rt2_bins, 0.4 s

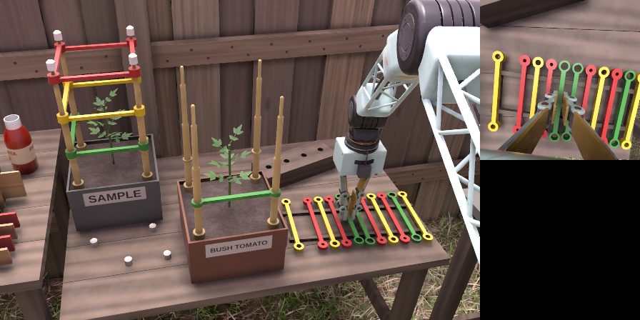R 328 -925 40, 0 0 -100, -90 -43 0, 10. Base. Camera 289 210 1000, 26 -77 -58, -95 -33 1

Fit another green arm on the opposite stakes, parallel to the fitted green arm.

0 149 141 189 127 129 98 255 128 128 128
